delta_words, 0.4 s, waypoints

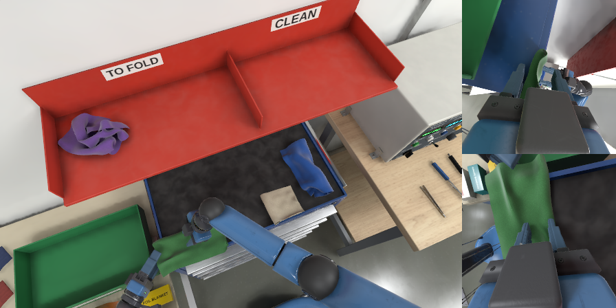R -164 973 165, -42 89 -17, -37 0 93, 36. L -266 982 100, 43 14 89, 6 -99 12, 56. Base. Camera 991, -2 90 44, 100 2 0

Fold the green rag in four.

R down 1 tipaway 0 open 1 L right 1 up 13 away 2 B500500500
